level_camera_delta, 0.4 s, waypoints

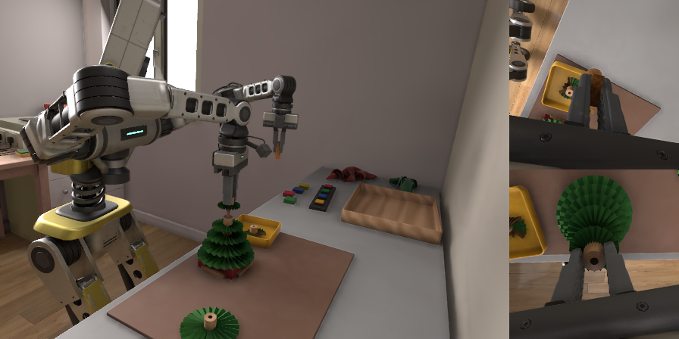R -41 278 749, 0 100 0, -28 0 -96, 23. L 95 211 1074, 0 100 0, 98 0 -19, 9. Base. Camera 471, 2 26 97, 100 -7 0

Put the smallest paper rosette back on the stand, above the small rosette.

R500524500500500500497 L500500500500500500499
